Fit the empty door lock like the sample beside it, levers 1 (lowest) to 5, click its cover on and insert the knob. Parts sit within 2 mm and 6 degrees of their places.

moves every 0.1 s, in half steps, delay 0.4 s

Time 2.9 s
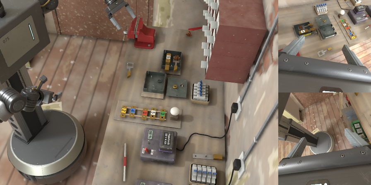C551 R397792481510566575597510478110e343764392 L487783593559565453435504424110e413718677

hold
B503500499
B512500496
B523500492
B535500487
B545499483
B554499480
B561499479
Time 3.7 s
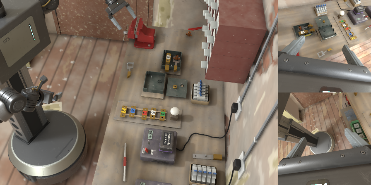C551 R399792479511566574597510477110e346764389 L490783590559565452434504425110e419718673

B565499478
L501500498 B567498476
B567498476
R498500499 B566499478
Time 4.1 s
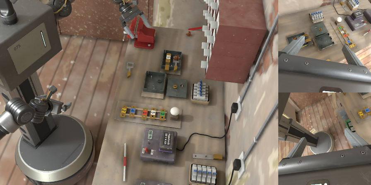C551 R415792463515566574595510472110e356764377 L511783569556565449430504428110e444719657

B560499481
B555499481
B546499483
B536499488
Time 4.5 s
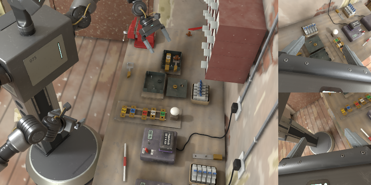C551 R433793442520566573593510465110e367764360 L537783540552565445425504433110e475719633

B525500492
B513500496
hold
hold
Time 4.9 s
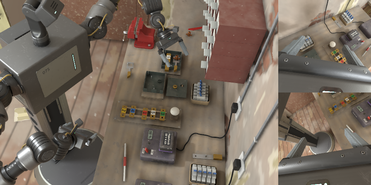C551 R445793425523566572591510461110e375764348 L554784519549565443422504437110e496718615

hold
hold
L503502497
hold
